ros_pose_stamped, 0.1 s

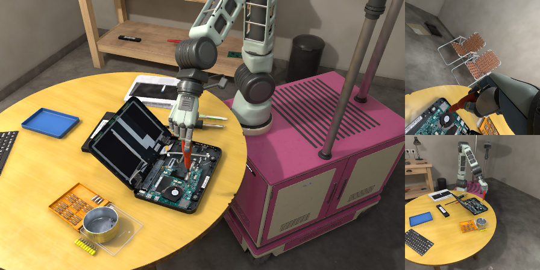R 686 280 957, 11 5 -99, 57 81 11, 3, tips 14 33 104, 16 62 108, 5 34 54, -8 32 49, -18 32 45. Camera 917 862 1523, -32 -68 -66, -91 42 0
pose: {position: {x: 0.6862, y: 0.2799, z: 0.9569}, orientation: {x: 0.303, y: 0.951, z: 0.042, w: 0.043}}
gripper: {position: 0.0028}
thumb: {thumb_x: 0.0136, thumb_y: 0.0327, thumb_z: 0.1040}
index: {index_x: 0.0160, index_y: 0.0619, index_z: 0.1079}
middle: {middle_x: 0.0049, middle_y: 0.0343, middle_z: 0.0539}
ring: {ring_x: -0.0081, ring_y: 0.0318, ring_z: 0.0494}
little: {little_x: -0.0176, little_y: 0.0320, little_z: 0.0454}

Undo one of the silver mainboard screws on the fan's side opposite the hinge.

pose: {position: {x: 0.6846, y: 0.2812, z: 0.9570}, orientation: {x: 0.365, y: 0.929, z: 0.036, w: 0.045}}
gripper: {position: 0.0000}
thumb: {thumb_x: 0.0148, thumb_y: 0.0448, thumb_z: 0.0995}
index: {index_x: 0.0162, index_y: 0.0477, index_z: 0.1055}
ring: {ring_x: -0.0083, ring_y: 0.0317, ring_z: 0.0497}
little: {little_x: -0.0171, little_y: 0.0320, little_z: 0.0454}
